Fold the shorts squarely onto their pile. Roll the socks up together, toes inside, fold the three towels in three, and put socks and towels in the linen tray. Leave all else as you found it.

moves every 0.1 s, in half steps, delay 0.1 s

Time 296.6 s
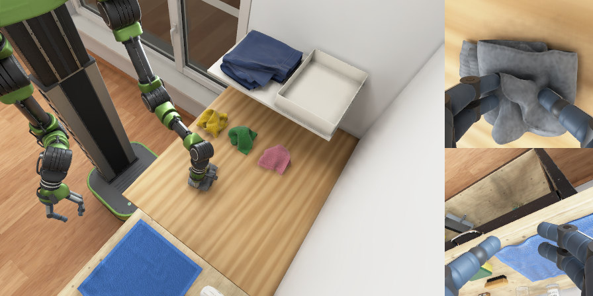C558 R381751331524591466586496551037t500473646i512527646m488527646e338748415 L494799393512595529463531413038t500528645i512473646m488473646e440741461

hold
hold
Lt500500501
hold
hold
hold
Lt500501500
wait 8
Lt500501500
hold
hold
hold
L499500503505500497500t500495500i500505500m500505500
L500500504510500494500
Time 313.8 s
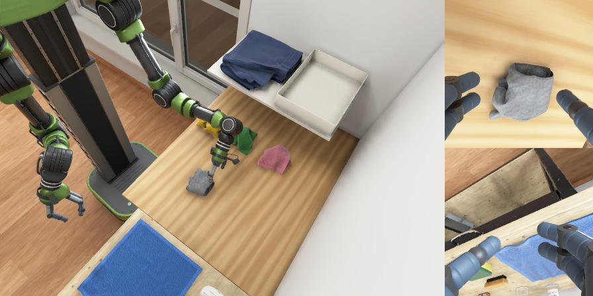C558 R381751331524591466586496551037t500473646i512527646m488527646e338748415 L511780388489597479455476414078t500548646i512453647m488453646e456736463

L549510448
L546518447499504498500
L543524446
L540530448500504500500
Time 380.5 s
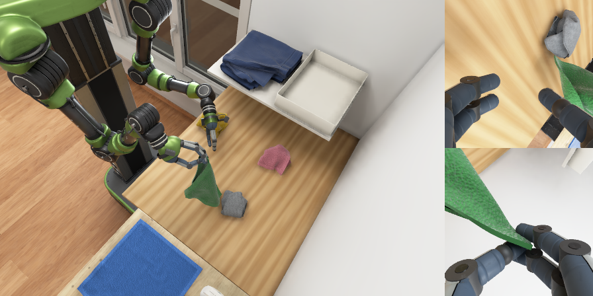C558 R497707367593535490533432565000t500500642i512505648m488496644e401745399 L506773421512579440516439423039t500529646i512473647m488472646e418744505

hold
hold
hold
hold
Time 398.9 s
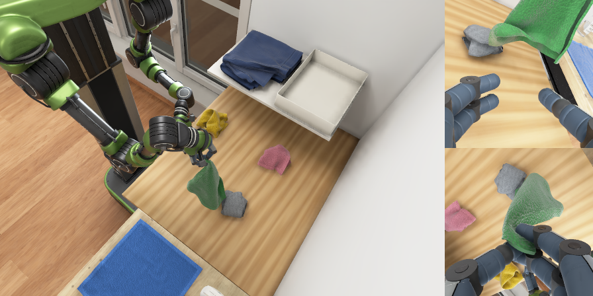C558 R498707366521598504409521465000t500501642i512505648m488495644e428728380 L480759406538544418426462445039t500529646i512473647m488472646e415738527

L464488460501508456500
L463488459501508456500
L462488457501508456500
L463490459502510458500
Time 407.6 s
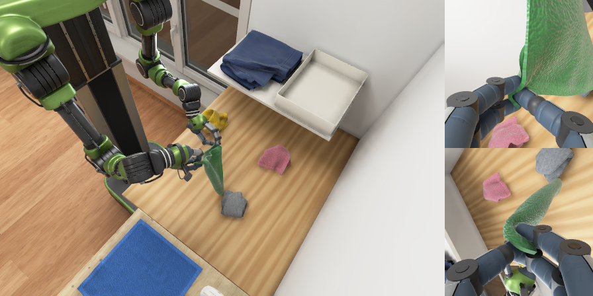C558 R492713367552578534433562459000t500501642i512506648m488495644e403741382 L510746410571521433449581472000t500503645i512495647m488497646e425744515

R490538503511492482500 L535466526521496463500
R490540503512492484500 L531468522522494465500
R492540502510492485500 L529468518522494465500
R495542503510494485500 L526468513523494467500
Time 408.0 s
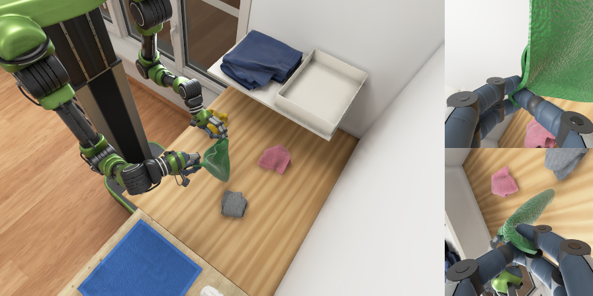C558 R491719368557571541441571461000t500501642i512506648m488495644e397744386 L516741414576515437467593482000t500503645i512495647m488497646e426745514

R495544503509494483500m500483489 L526470510523494467500
R493548504509492483500 L526470506523494467500
R495548503509492483500 L525470504521494468500
R495542503508494486500 L520474503518494471500
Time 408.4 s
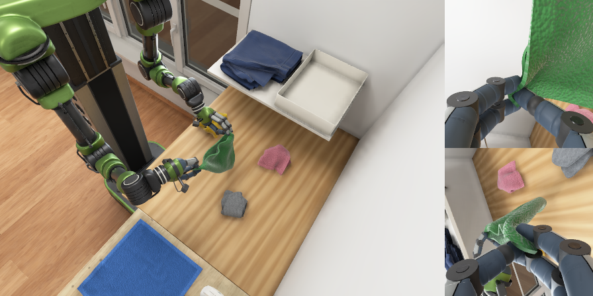C558 R490727368562563547450578463000t500502642i512506648m488495643e392746389 L521736416580508440486599494000t500503645i512495647m488497646e429746513

R497534502506496490500 L513480499513494479500
R497520502 L507488501508496486500
hold
Li500524486
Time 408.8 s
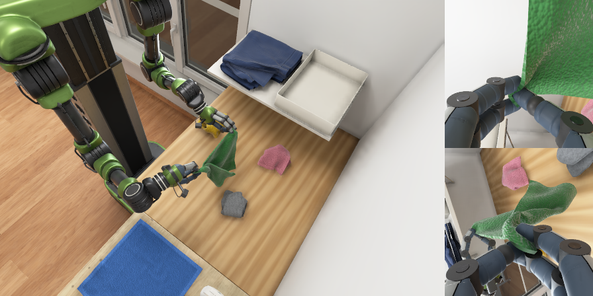C558 R490732368564558551455582464000t500502642i512506648m488495643e390746391 L523733416582503443498600502000t500503644i512496647m488497646e431746512

hold
L498498501
hold
hold
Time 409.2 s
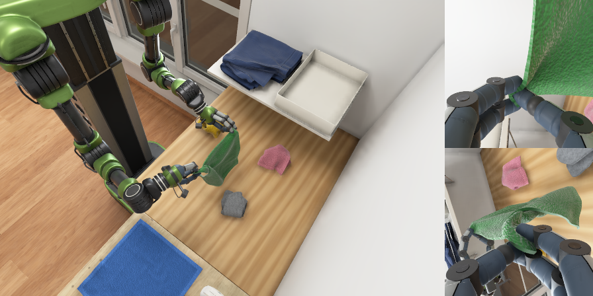C558 R490732368564558551455582464000t500502642i512506648m488495643e390746391 L523732416582503443498600502000t500503644i512496647m488497646e431746512

hold
hold
hold
hold
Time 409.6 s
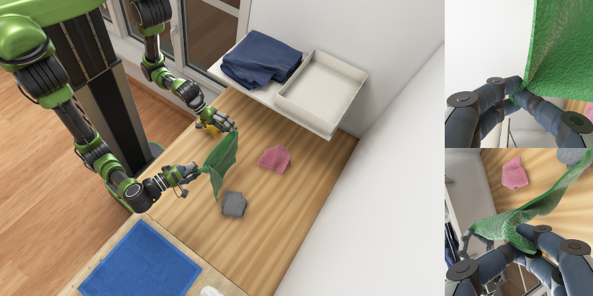C558 R490732368564558551455582464000t500502642i512506648m488495643e390746391 L523732416582503443498600502000t500503644i512496647m488497646e431746512

hold
hold
hold
hold
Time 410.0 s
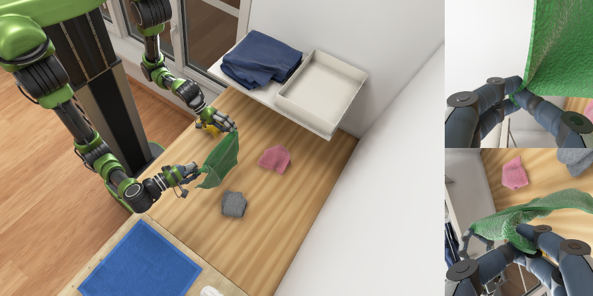C558 R490732368564558551455582464000t500502642i512506648m488495643e390746391 L523732416582503443498600502000t500503644i512496647m488497646e431746512

hold
hold
hold
hold
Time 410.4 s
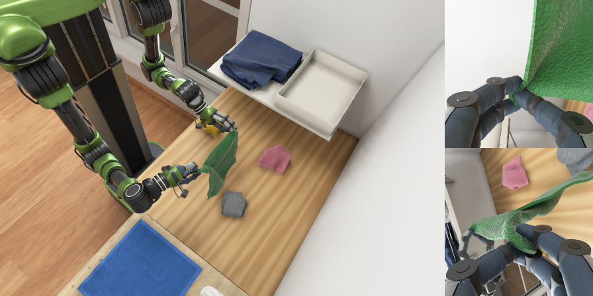C558 R490732368564558551455582464000t500502642i512506648m488495643e390746391 L523732416582503443498600502000t500503644i512496647m488497646e431746512

hold
hold
hold
hold
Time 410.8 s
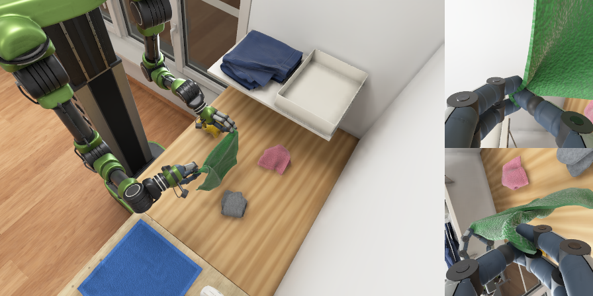C558 R490732368564558551455582464000t500502642i512506648m488495643e390746391 L523732416582503443498600502000t500503644i512496647m488497646e431746512

hold
hold
hold
hold
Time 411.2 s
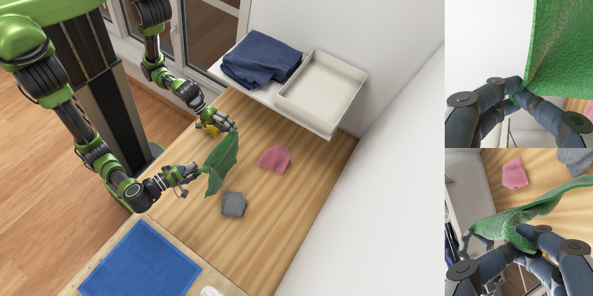C558 R490732368564558551455582464000t500502642i512506648m488495643e390746391 L523732416582503443498600502000t500503644i512496647m488497646e431746512

hold
hold
hold
hold
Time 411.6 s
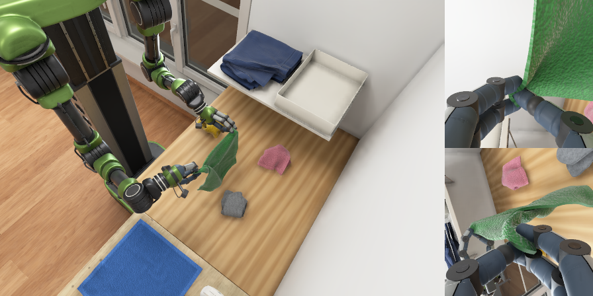C558 R490732368564558551455582464000t500502642i512506648m488495643e390746391 L523732416582503443498600502000t500503644i512496647m488497646e431746512

hold
hold
hold
hold
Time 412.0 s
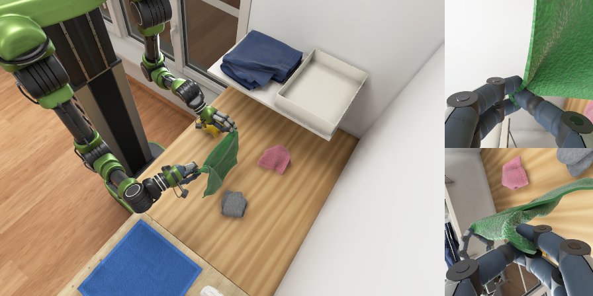C558 R490732368564558551455582464000t500502642i512506648m488495643e390746391 L523732416582503443498600502000t500503644i512496647m488497646e431746512

hold
hold
hold
hold
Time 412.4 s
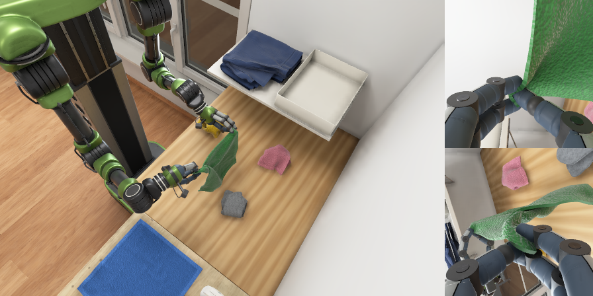C558 R490732368564558551455582464000t500502642i512506648m488495643e390746391 L523732416582503443498600502000t500503644i512496647m488497646e431746512

hold
hold
hold
hold
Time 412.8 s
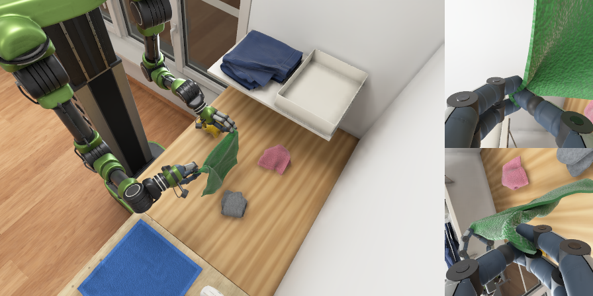C558 R490732368564558551455582464000t500502642i512506648m488495643e390746391 L523732416582503443498600502000t500503644i512496647m488497646e431746512

hold
hold
hold
hold
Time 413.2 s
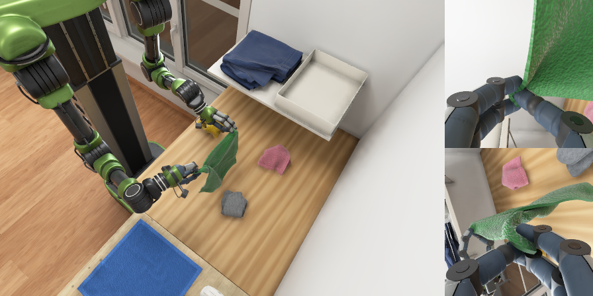C558 R490732368564558551455582464000t500502642i512506648m488495643e390746391 L523732416582503443498600502000t500503644i512496647m488497646e431746512

hold
hold
hold
hold
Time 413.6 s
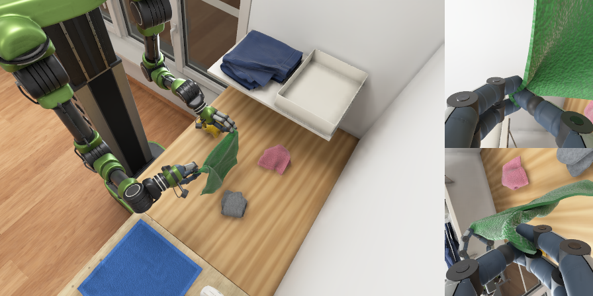C558 R490732368564558551455582464000t500502642i512506648m488495643e390746391 L523732416582503443498600502000t500503644i512496647m488497646e431746512

hold
hold
hold
hold
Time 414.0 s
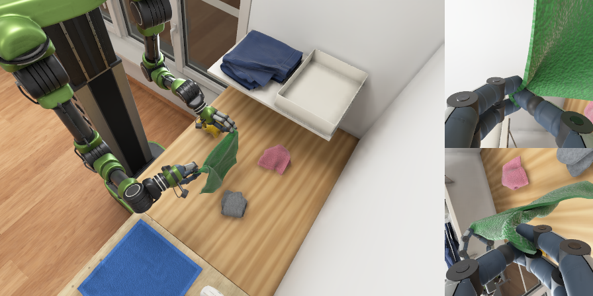C558 R490732368564558551455582464000t500502642i512506648m488495643e390746391 L523732416582503443498600502000t500503644i512496647m488497646e431746512

hold
hold
hold
hold
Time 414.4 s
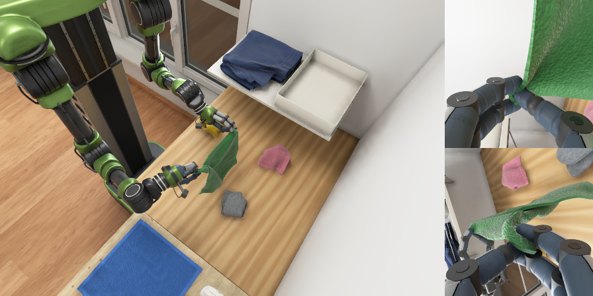C558 R490732368564558551455582464000t500502642i512506648m488495643e390746391 L523732416582503443498600502000t500503644i512496647m488497646e431746512

hold
hold
hold
hold
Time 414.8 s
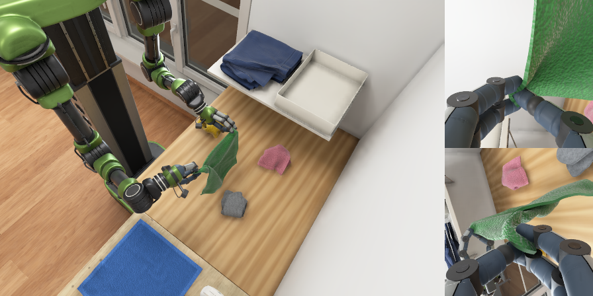C558 R490732368564558551455582464000t500502642i512506648m488495643e390746391 L523732416582503443498600502000t500503644i512496647m488497646e431746512

hold
hold
hold
hold
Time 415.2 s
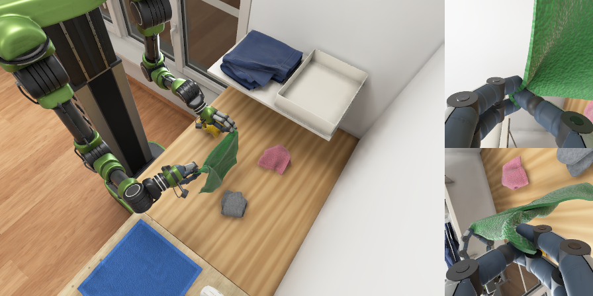C558 R490732368564558551455582464000t500502642i512506648m488495643e390746391 L523732416582503443498600502000t500503644i512496647m488497646e431746512

hold
hold
hold
hold
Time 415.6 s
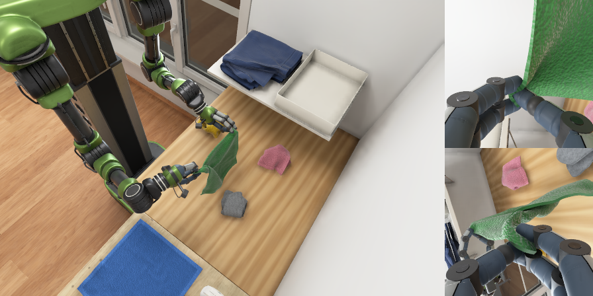C558 R490732368564558551455582464000t500502642i512506648m488495643e390746391 L523732416582503443498600502000t500503644i512496647m488497646e431746512

hold
hold
hold
hold
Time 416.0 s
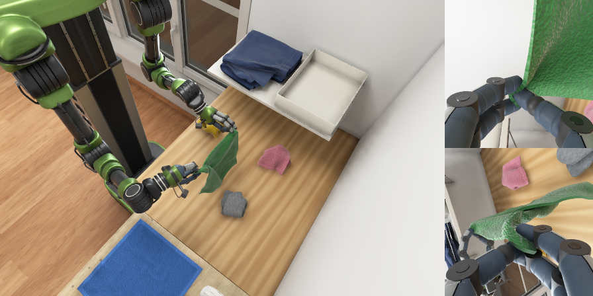C558 R490732368564558551455582464000t500502642i512506648m488495643e390746391 L523732416582503443498600502000t500503644i512496647m488497646e431746512

hold
hold
hold
hold
hold
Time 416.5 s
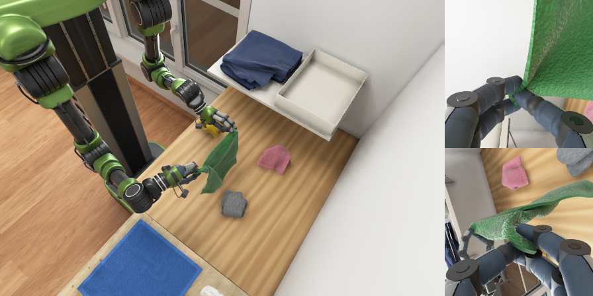C558 R490732368564558551455582464000t500502642i512506648m488495643e390746391 L523732416582503443498600502000t500503644i512496647m488497646e431746512

hold
hold
hold
hold
hold
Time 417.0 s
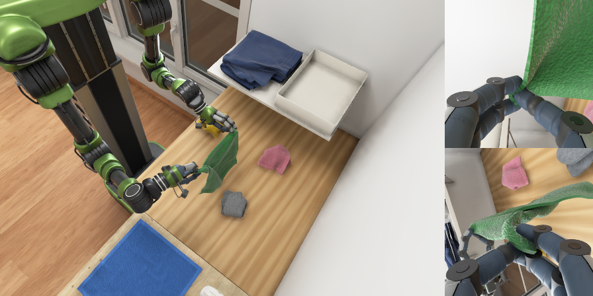C558 R490732368564558551455582464000t500502642i512506648m488495643e390746391 L523732416582503443498600502000t500503644i512496647m488497646e431746512

hold
R498500501507502501500
R498500501514506504500 L498500501
R497502499523510508500 L499502503
R497502499529514511500
R497504499535516513500 L499502503
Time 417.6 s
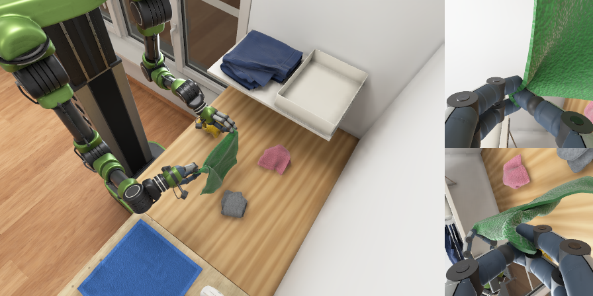C558 R490732368564555553451583473000t500502642i512506648m488495643e389747392 L524733416582503443498600502000t500503644i512496647m488497646e431746512

R496504500536518514500 L498502501
R497504499536518514500 L498504501
R497504499537518514500
R497504499537518514500 L498502501
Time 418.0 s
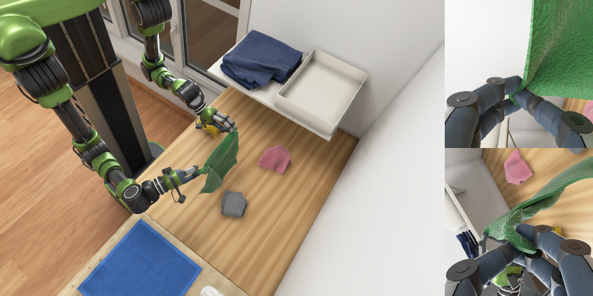C558 R490733368565549558442582495000t500502642i512506648m488495643e386748395 L524733416582503443498600502000t500503644i512496647m488497646e431746512

R496504500537520514500 L499502503
R496502500536520514500 L499502503
R496504500536518514500 L499504503
R497504499536518514500
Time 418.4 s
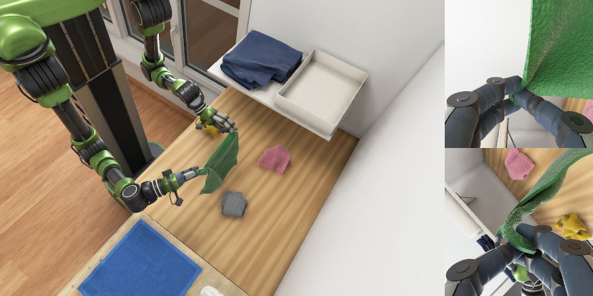C558 R489734368568542560436575519000t500502642i512506648m488495643e383748398 L524734416582503443498600502000t500503644i512496647m488497646e430746512

R497504499537518514500 L498504501
R497504499537518514500
R497504499535518513500 L498504501
R496502500529516511500
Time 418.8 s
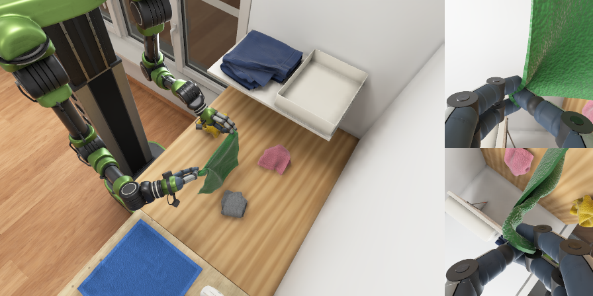C558 R489734367571535562434563540000t500502642i512506648m488495643e380749401 L524735416582503443498600502000t500503644i512496647m488497646e430746512

R496502500524512510500
R498500501515508506500
R498500501
hold
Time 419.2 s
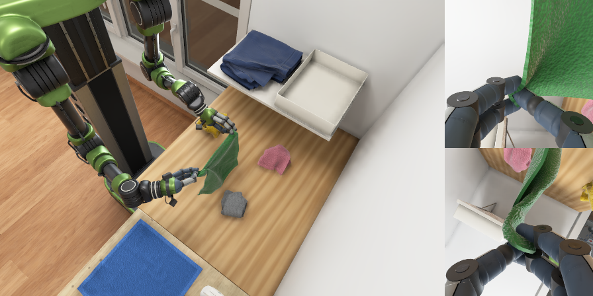C558 R489735367573531561434554552000t500502642i512506648m488495643e379749403 L524735416582503443498600502000t500503644i512496647m488497646e430746512

hold
hold
hold
hold
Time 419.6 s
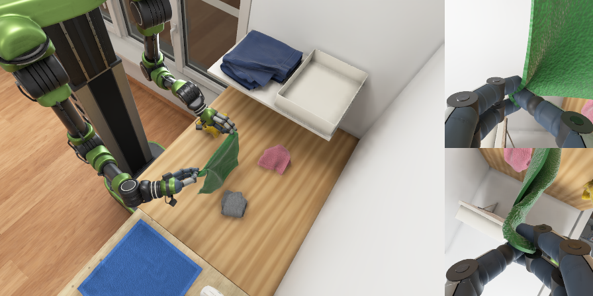C558 R489735367573531561434553553000t500502642i512506648m488495643e379749403 L524735416582503443498600502000t500503644i512496647m488497646e430746512

hold
hold
hold
hold
hold
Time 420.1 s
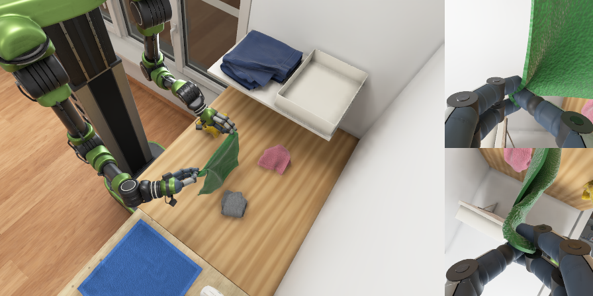C558 R489735367573531561434553553000t500502642i512506648m488495643e379749403 L524735416582503443498600502000t500503644i512496647m488497646e430746512

hold
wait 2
R499498503496498505500
R499496503489496509500
R500494504479492516500
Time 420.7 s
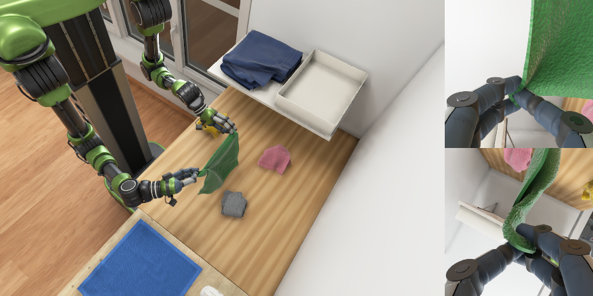C558 R489735367572533561433553552000t500502642i512506648m488495643e379749402 L524735416582503443498600502000t500503644i512496647m488497646e430746512

R502494503471488521500
R502494503467486523500
R502494503465484524500
R502492503464484522500
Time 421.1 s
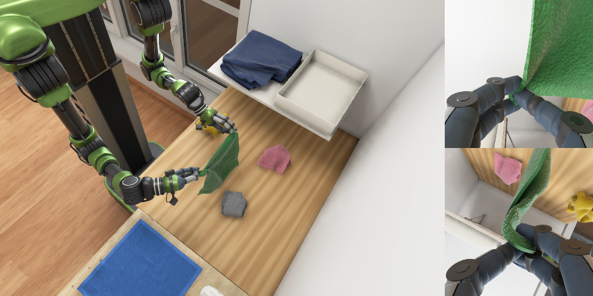C558 R489735368564550559424552538000t500502642i512506648m488495643e384748398 L524735416582503443498600502000t500503644i512496647m488497646e430746512

R502492503463484523500
R502492503464484525500
R503494505464486525500
R503494505465486527500
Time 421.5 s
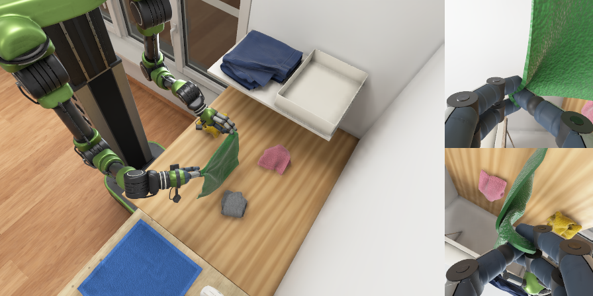C558 R490734368550569551414548520000t500502642i512505647m488495643e391746392 L524735416582503443498600502000t500503644i512496647m488497646e430746512

R503494505465488527500
R501492506465488528500
R501494506466490530500
R503494505466490530500
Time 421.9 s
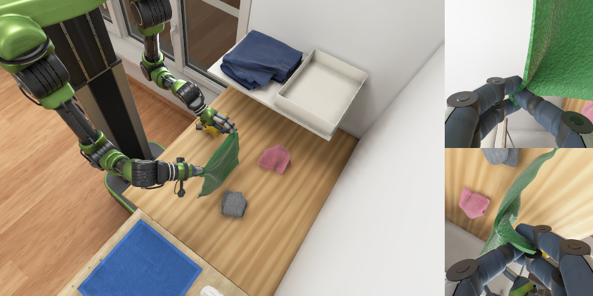C558 R490734369535585538407536505000t500502642i512505647m488495643e400744389 L524735416582503443498600502000t500503644i512496647m488497646e430746512

R504494507465488528500
R504494507465488528500
R504494507465486527500
R501494506465486527500
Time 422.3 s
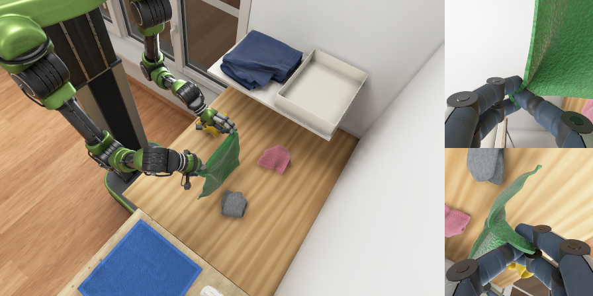C558 R491734369516597520402518491000t500502642i512505647m488495643e409741388 L524735416582503443498600502000t500503644i512496647m488497646e430746512

R501496506466486526500
R501496506471488523500
R501496506478492517500
R499498503485494511500
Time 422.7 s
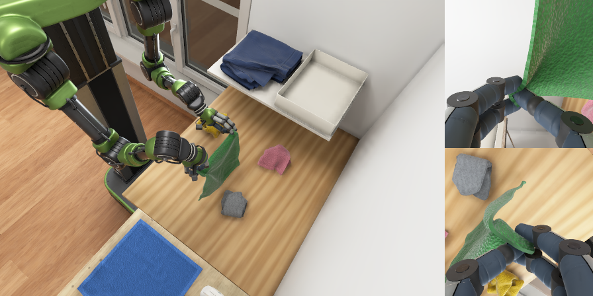C558 R491733370503600505402504483000t500502642i512505647m488495643e415738389 L524735416582503443498600502000t500503644i512496647m488497646e430746512

R498498501
hold
hold
hold
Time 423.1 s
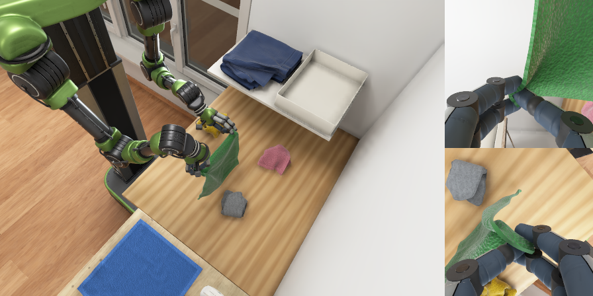C558 R491733370500600500402500481000t500502642i512505647m488495643e416738390 L524735416582503443498600502000t500503644i512496647m488497646e430746513

hold
hold
hold
R502504499 L500502500501500502500
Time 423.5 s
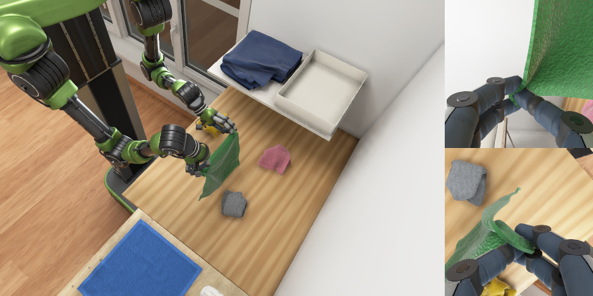C558 R491733370500600500402500481000t500502642i512505647m488495643e416738390 L524735416582503443498600502000t500503644i512496647m488497646e430746513

R504512495 L505504497
R509522491 L510508494502502503500
R511530487 L516510491505502504500
R515534485 L516512489506502506500
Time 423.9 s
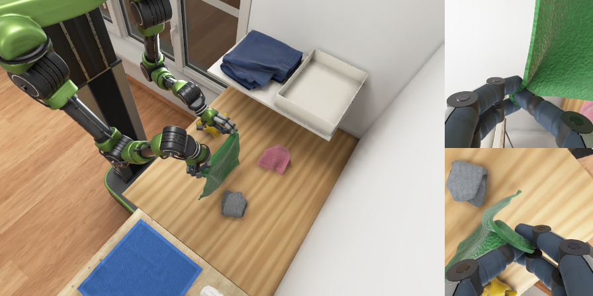C558 R492736369500600500402500481000t500502642i512505647m488495643e416738390 L525736415582504443497600503000t500503644i512496647m488497646e431747510

R515536485 L516514489505502509500
R512538489 L513518490506502510500
R509538491 L510522494507504512500
R503540496 L504528500508502510500
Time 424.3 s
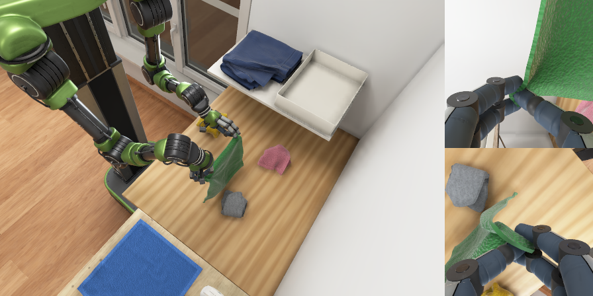C558 R495742366500600500402500481000t500502642i512505647m488495643e414739390 L528739413581510442492599506000t500503644i512496647m488497646e433748506

R497540502 L497532504507502508500
R489538509 L489536509506500506500
R482534512 L482534512504500507500
R473528517 L476528518503500505500
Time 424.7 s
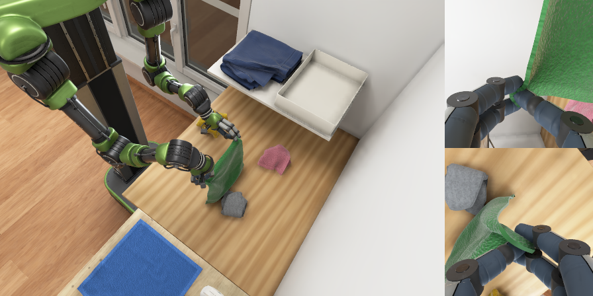C558 R495749366500600500402500481000t500502642i512505647m488495643e410741392 L528745414580516442487599510000t500503644i512496647m488497646e433747507

R469524522 L471524521
R467522523 L468520525502500503500
R467520523 L468518525
R467522523 L468520525504500503500
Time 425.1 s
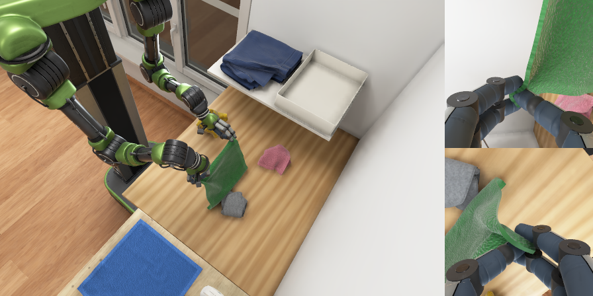C558 R489754370500600500402500481000t500502642i512505647m488495643e404744395 L522750417579519442484598511000t500503644i512495647m488497646e429746512

R469524522 L469524522505500504500
R469526522 L471526521505500504500
R471526521 L471526521504500507500t500472481
R471528521 L471526523504500507500
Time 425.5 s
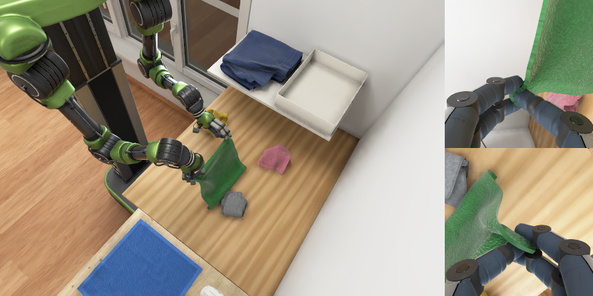C558 R485757373500600500402500481000t500502642i512505647m488495643e398746398 L518754420579522442482597513000t500502644i512495647m488497646e426744517

R471528521 L471528523504500507500
R471530521 L472528520506500506500
R472530520 L472528520506500506500
R473530517 L474530519507500508500
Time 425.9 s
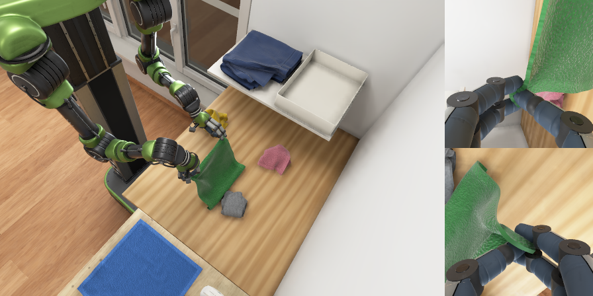C558 R480762377500600500402500481000t500502642i512505647m488495643e391748401 L514758424578527443478596516000t500502644i512495647m488497646e424742522

R473530517 L474530519508500510500
R476532518 L476532518508500510500
R476532518 L478530517508500510500
R478528514 L481528515
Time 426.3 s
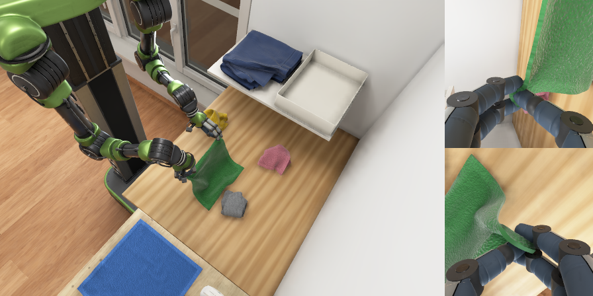C558 R476768380500600500402500481000t500502642i512505647m488495643e385749404 L510764427576533444473594520000t500502644i512495647m488497646e422741524

R482522512 L484522513504500507500
L489512509
R493506504
hold
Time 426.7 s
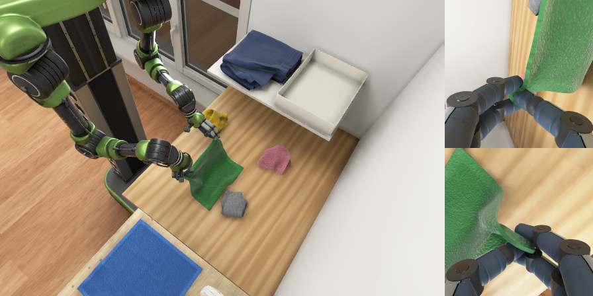C558 R474771382500600500402500481000t500502642i512505647m488495643e381749405 L507768429575537445470593522000t500502644i512495647m488497646e422740526

L498500501
hold
hold
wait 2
R504496495 L503494498
